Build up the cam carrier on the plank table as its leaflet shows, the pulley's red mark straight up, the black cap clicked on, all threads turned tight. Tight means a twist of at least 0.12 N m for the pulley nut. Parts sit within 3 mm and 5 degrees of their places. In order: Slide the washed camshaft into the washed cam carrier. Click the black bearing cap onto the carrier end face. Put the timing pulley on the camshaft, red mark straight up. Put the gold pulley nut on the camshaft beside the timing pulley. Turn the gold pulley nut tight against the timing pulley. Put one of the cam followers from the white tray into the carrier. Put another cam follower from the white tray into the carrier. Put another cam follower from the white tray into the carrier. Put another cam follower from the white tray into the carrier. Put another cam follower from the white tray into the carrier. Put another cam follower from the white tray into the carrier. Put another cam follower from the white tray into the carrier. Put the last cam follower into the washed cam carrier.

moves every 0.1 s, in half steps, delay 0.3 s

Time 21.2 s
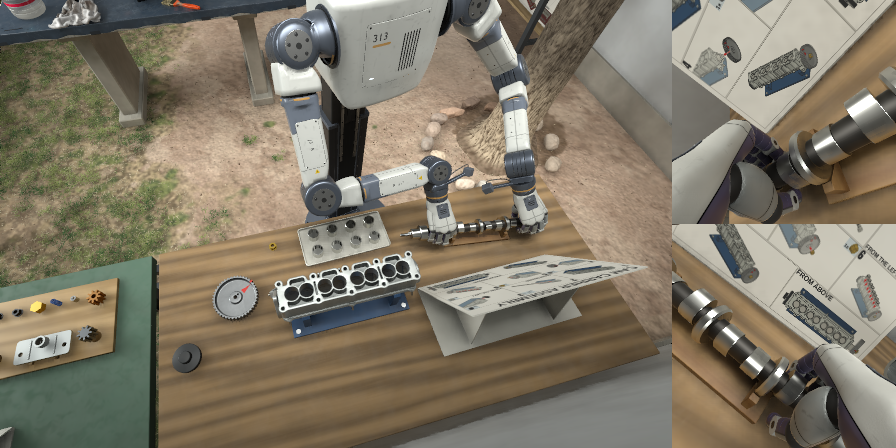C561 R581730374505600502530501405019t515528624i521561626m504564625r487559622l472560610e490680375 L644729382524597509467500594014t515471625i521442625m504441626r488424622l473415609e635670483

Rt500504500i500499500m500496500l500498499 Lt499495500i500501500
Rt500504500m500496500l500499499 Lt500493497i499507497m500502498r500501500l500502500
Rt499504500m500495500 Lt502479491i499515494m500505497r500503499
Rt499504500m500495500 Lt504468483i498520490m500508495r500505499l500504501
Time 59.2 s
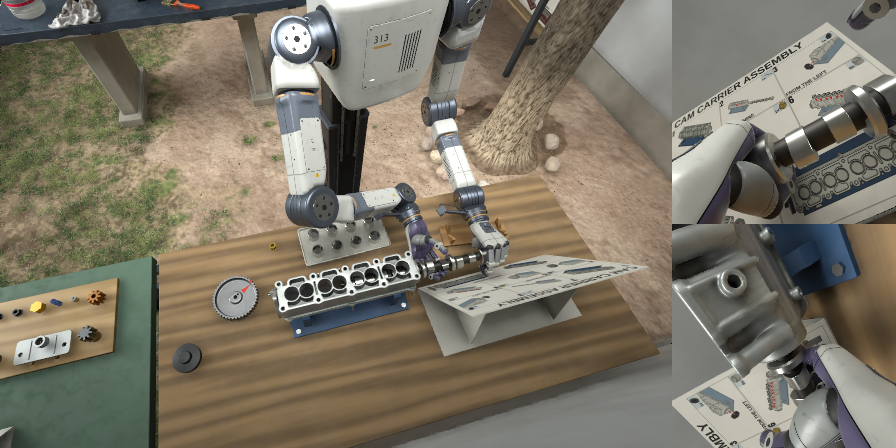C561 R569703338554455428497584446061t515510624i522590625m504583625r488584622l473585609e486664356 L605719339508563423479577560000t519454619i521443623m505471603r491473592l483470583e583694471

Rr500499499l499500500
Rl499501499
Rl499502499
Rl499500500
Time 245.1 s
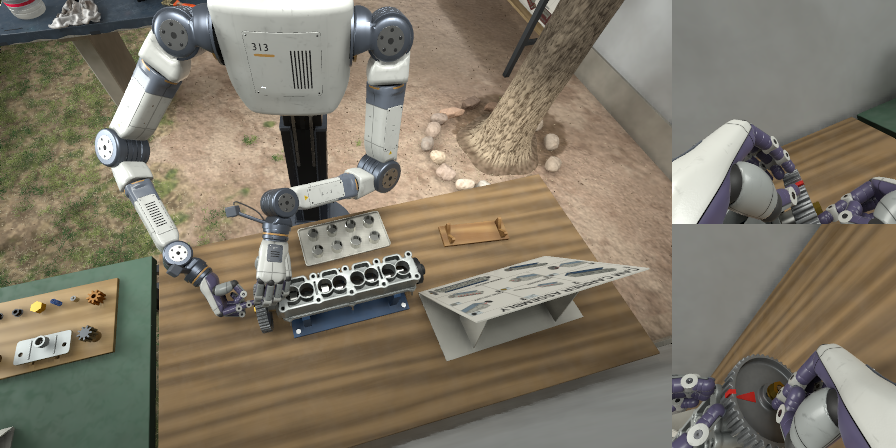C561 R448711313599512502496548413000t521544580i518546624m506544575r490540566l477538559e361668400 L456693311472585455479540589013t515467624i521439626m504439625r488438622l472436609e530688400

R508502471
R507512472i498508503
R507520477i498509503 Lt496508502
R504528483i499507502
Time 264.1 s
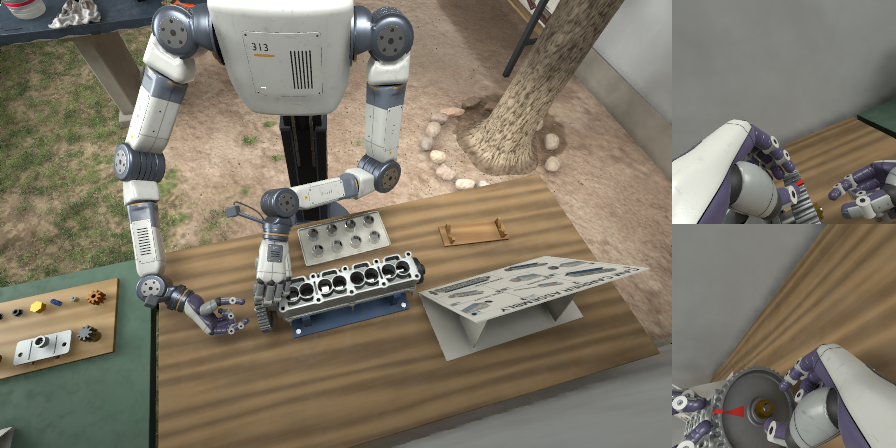C561 R442713307597500525522549415021t515521625i516571625m506544574r490540566l478539559e373671390 L456693311472585455479540589012t515466624i521439626m504439625r488438622l472436609e530688400

R503502498t500503499i500495499m500499500r500500499
R503502498t501507499i501492499m500500497r500500497l501500498
R503502498t500499500i500501500m500500501r500499500l501500500
R503502498t499498501m500501501r500500501l500500501
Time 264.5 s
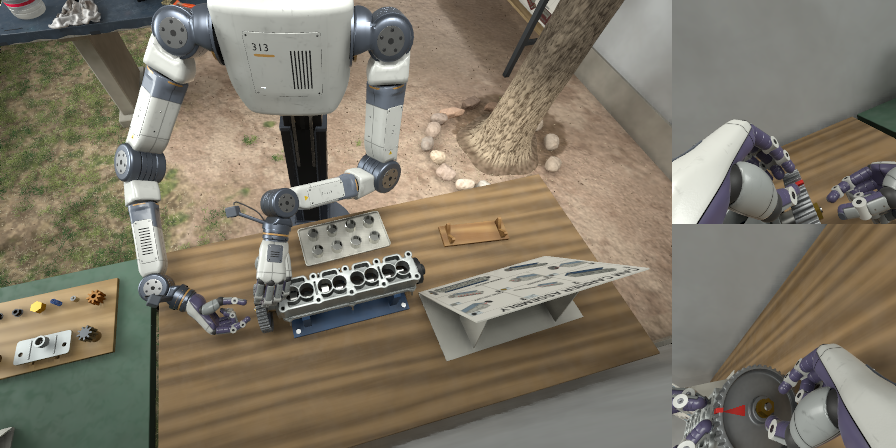C561 R442713307597500525522548415016t515525624i516568625m506544574r490540566l478539559e373671390 L456693311472585455479540589012t515467624i521439626m504439625r488438622l472436609e530688400

R503502498499500498500t499497501i499506501m500500502
hold
hold
hold
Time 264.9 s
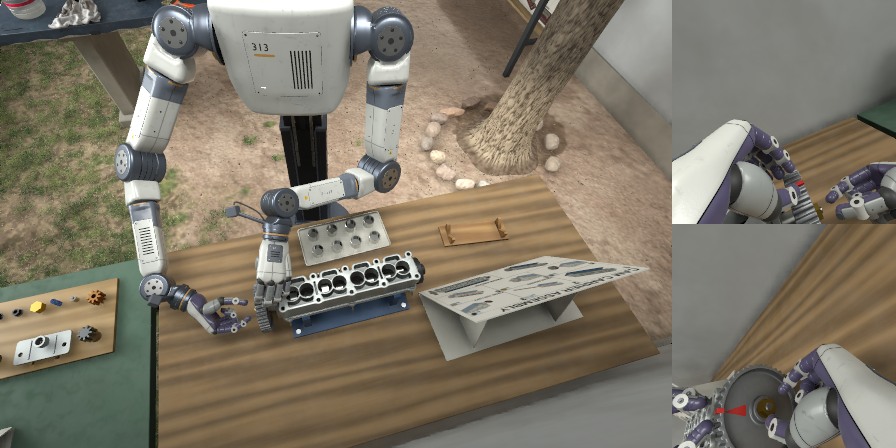C561 R443713307597500525522548415015t515525624i516567625m506544574r490540566l479539559e373671390 L456693311472585455479540589013t515467624i521439626m504439625r488438622l472436609e530688400

R512502500
R523502503 Lt495509501
R525502503
R520502502
R517502501
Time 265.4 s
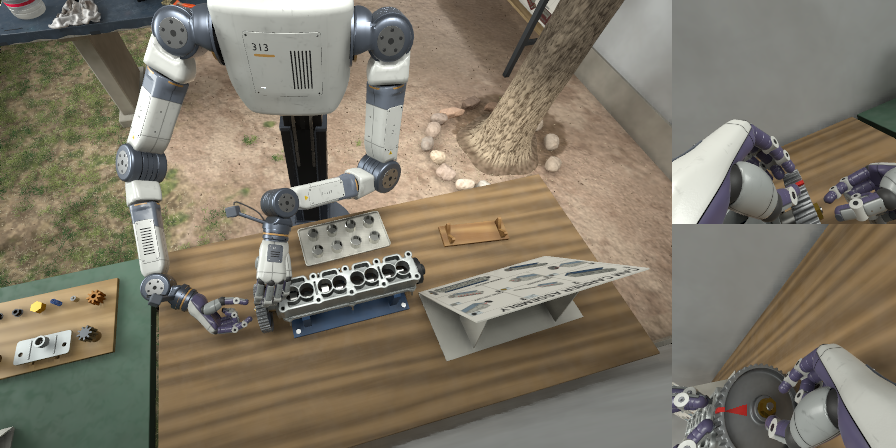C561 R444713307597499525522548415016t515525624i515569625m506543574r490540566l478539560e374672391 L456693311472585455479540589013t515467624i521439626m504439625r488438622l472436609e530688400

R515502502 Lt495508502
R510502501
hold
hold
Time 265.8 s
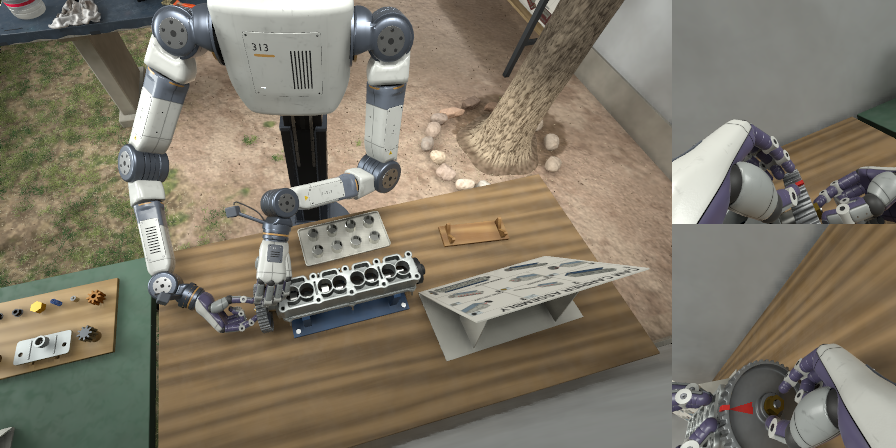C561 R448713308597499525522548415016t515525624i515569625m506543574r490540566l478539560e375673391 L456693311472585455479540589013t515467624i521439626m504439625r488438622l472436609e530688400

hold
Rt500505500i500496500
hold
Rt500505500i500495500
Rt500504500i500495500 Lt495510501
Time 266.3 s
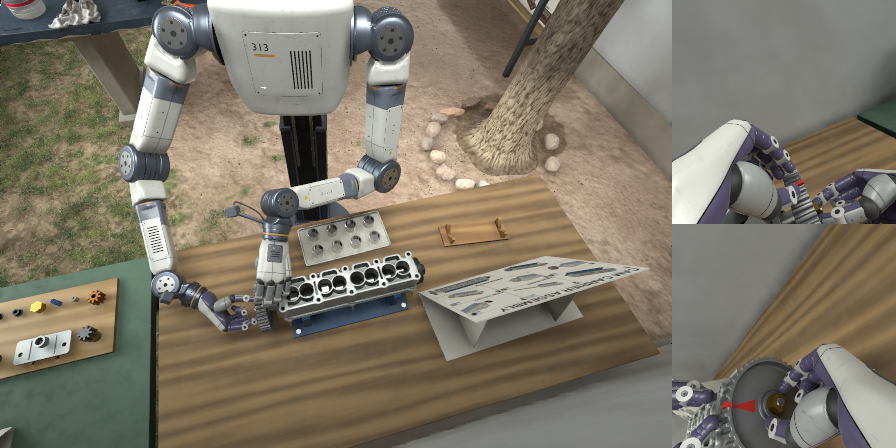C561 R449713309597499525522548415016t515525624i515569625m506543574r490540566l478539560e375673391 L456693311472585455479540589012t515466624i521439626m504439625r488438622l472436609e530688400

Rt500504500i500495500
Rt500504500i500499500
Rt501506498i501493498
Rt502520493i503479492m500500497r500500498l501500498
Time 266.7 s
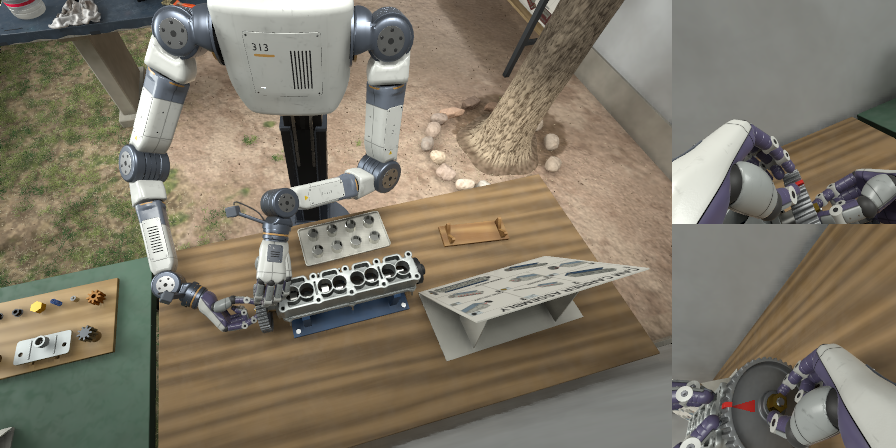C561 R449713309597499525522548415008t515531624i515564626m506543574r490540566l478539560e375673391 L456693311472585455479540589012t515466624i521439626m504439625r488438622l472436609e530688400

Rt504532485i506467484r500500497
Rt504534483i507465481m500500497r500500497l501500497 Lt495509502
Rt504535483i507465482m500500497r500500497
Rm500500497r500500497l500500498 Lt495509502
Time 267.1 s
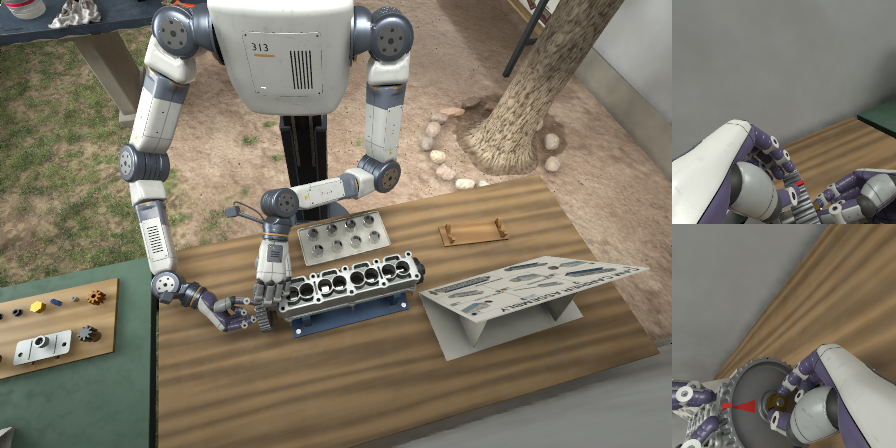C561 R449712309597499525522548415004t515533624i515562625m506543573r490540565l479539559e375673391 L456693311472585455479540589013t515467624i521439626m504439625r488438622l472436609e530688400

Rm500500497r500500497l500500498
Rm500500497r500500497l500500498
hold
R501502497503500501500m500500497r500501497l500501498
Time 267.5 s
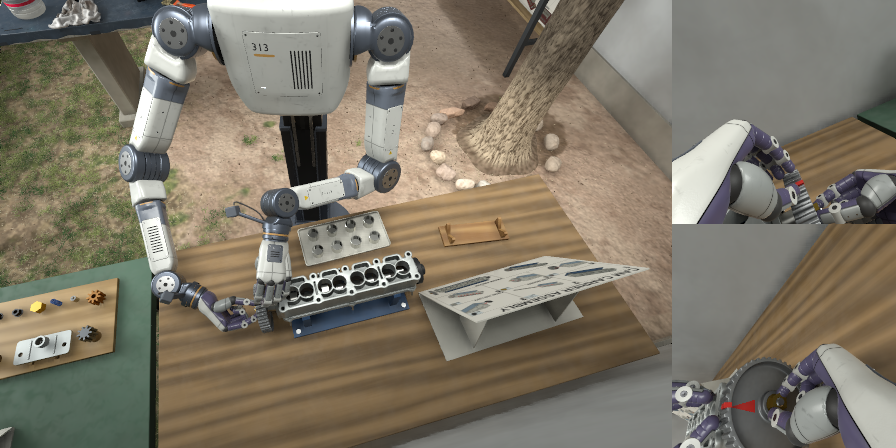C561 R449713309597499525522548415003t516534624i516561625m506544569r490540561l479540556e375673391 L456693311472585455479540589012t515467624i521439626m504439625r488438622l472436609e530688400

R501502497512500504500
R501502497526500508500m500500497l500501498e481474481
R501502497544498511500
R501502497558498514500m500501498r499501499l500501498
R501504497565500519500
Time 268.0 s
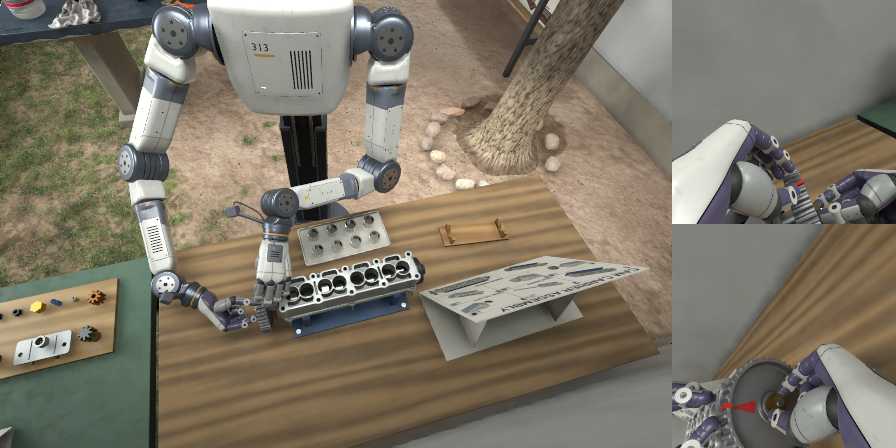C561 R449713309597500524521550416003t515534624i516561625m506544565r490541558l479540553e374672391 L456693311472585455479540589012t515466624i521439626m504439625r488438622l472436609e530688400

R499504498568500519500
R500504500570498518500t511535483r500502499
R500504500570498518500
R498504501570498518500t515534483e529462444
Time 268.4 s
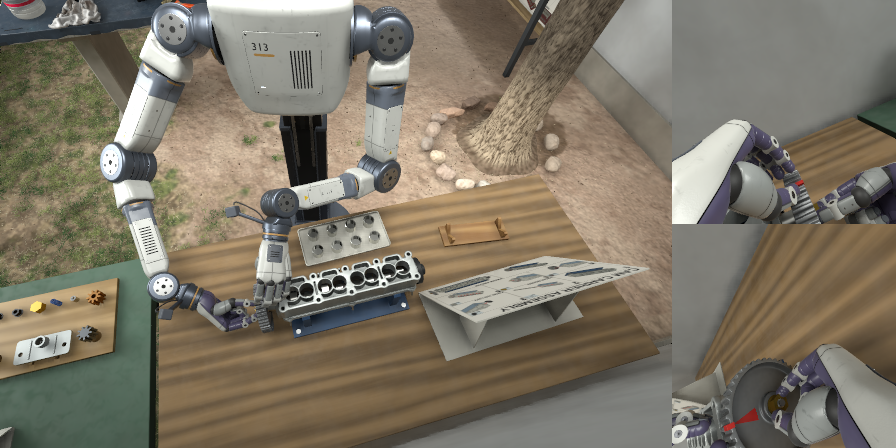C561 R450712309597499524516577438003t510534623i517560625m507545563r490542556l478542551e370664384 L456693311472585455479540589012t515466624i521439626m504439625r488438622l472436609e530688400

R499504503570498518500
R499504503570498518500t518535483
R499502503570498518500
R498502504567496518500t520535482i504469483 Lt495510501
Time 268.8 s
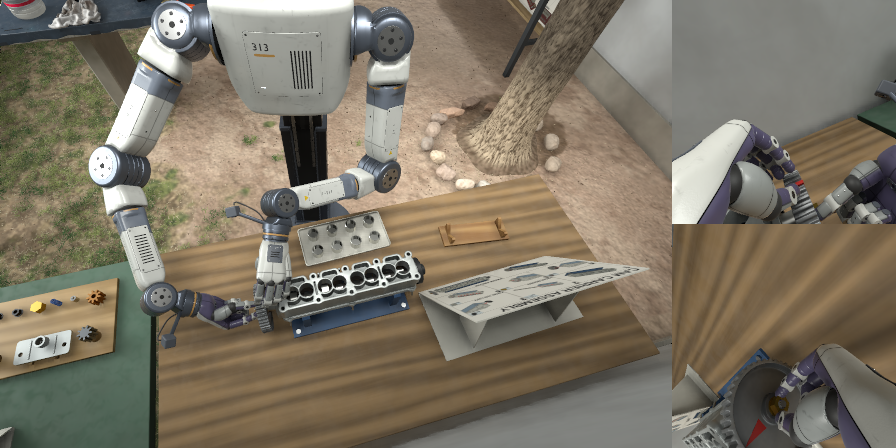C561 R450712308597500524506597478002t506535623i518559625m507545563r490543556l478542551e373657374 L456693311472585455479540589012t515466624i521439626m504439625r488438622l472436609e530688400

R498500504562498513500
R499500503550498512500t523536482i504470483
R498498504535498507500 Lt495512502
R498498504520498502500t527536482
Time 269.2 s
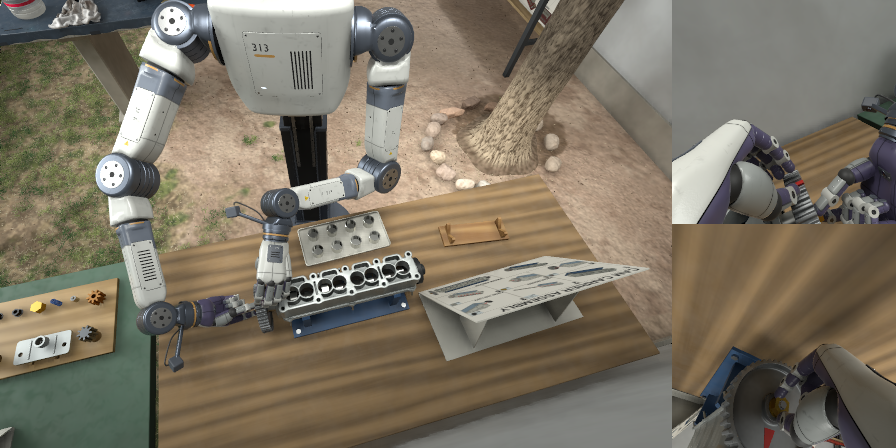C561 R450713308597501524494597522001t504535623i518558625m507545563r490543556l478542550e385653365 L456693311472585455479540589012t515466624i521439626m504439625r488438622l472436609e530688400

Lt495513503
Lt495514503
Lt495515503
hold
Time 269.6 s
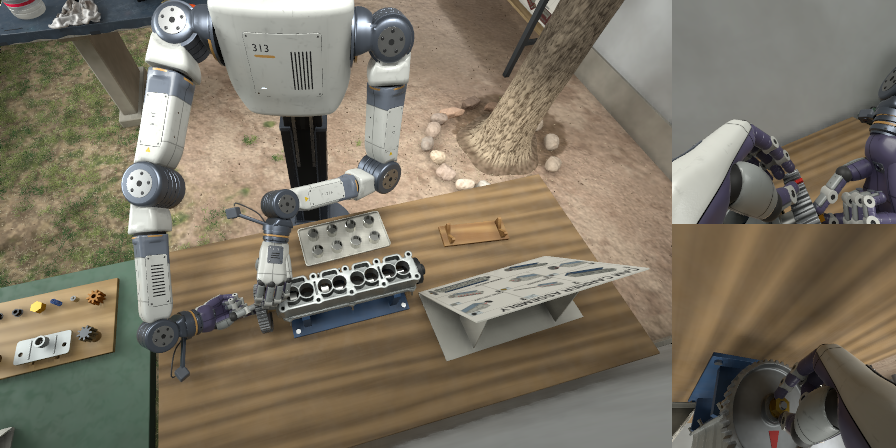C561 R450713308597501524488588545001t502535622i519557624m507545563r490543556l478542550e402651359 L456693311472585455479540589010t516464623i521439626m504439625r488438622l472436609e530688400

Rt515519494i501483493 Lt495516503
R498496504499500498500t501500500i500499500 Lt495517503
Rt500498500i500502500 Lt495517502
R498498504498498497500t500496500i499504500 Lt495518502
Rt504489501i499508500m500499503r500499502l500499501
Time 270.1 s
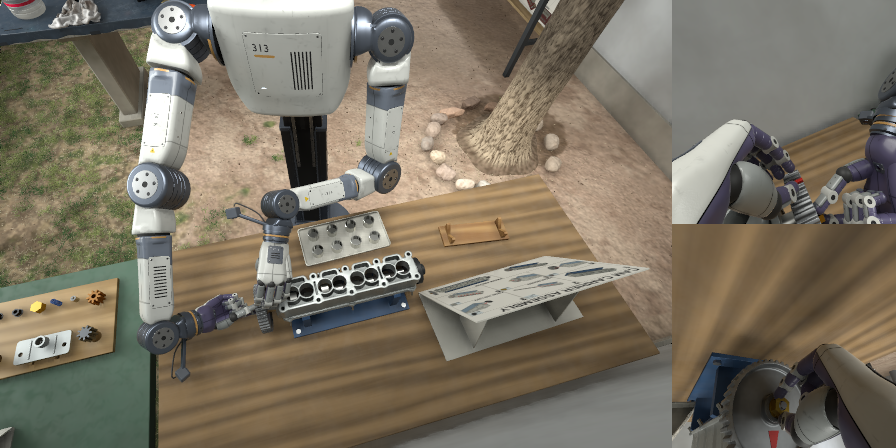C561 R450713308597500524488588546001t503535622i520557625m507545563r490543556l478542550e403651358 L456693311472585455479540589010t516464624i521439626m504439625r488438622l472436609e530688400

R503498501t508491502i498509500m500499506r500496504l501498505 Lt495519503
Rt509495502i496508500m500500507r500499505l500499504
Rt507499501i497502500m500500506r500499503l501498504
Rt505501500m500500505r500501504l501499504 Lt495518502
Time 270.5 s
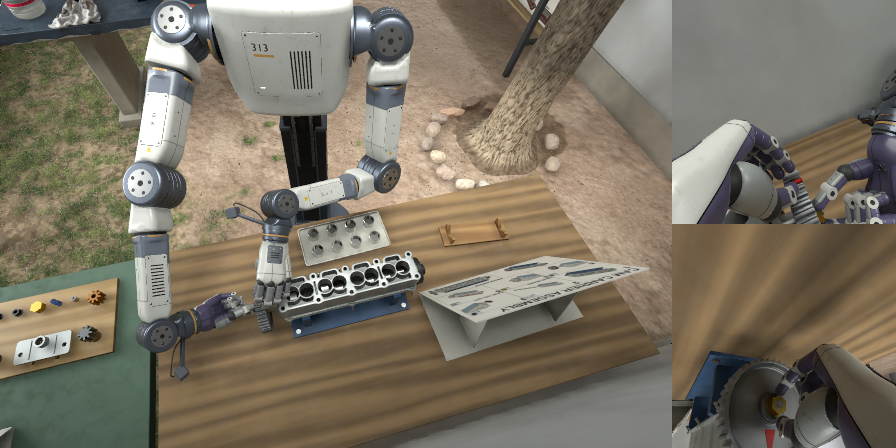C561 R449713309597500525488589545012t505527623i519565625m507544564r490542557l478541551e401651359 L456693311472585455479541589011t515465623i521439626m504439625r488438622l472436609e530688400

Rm500500502l501499504
Rm500500502r500501503
Rt501500500m500500502r500500502
R500502500l500500501
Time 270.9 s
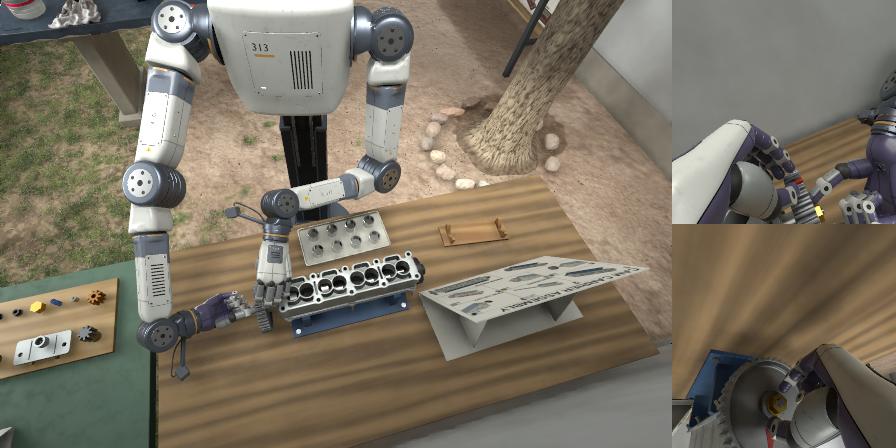C561 R449712309597500525489589545016t514525624i516569625m507544572r490541562l479539557e401651359 L456693311472585455479541589012t515466624i521439626m504439625r488438622l472436609e530688400

Rr500499501
Rr500499501
hold
hold
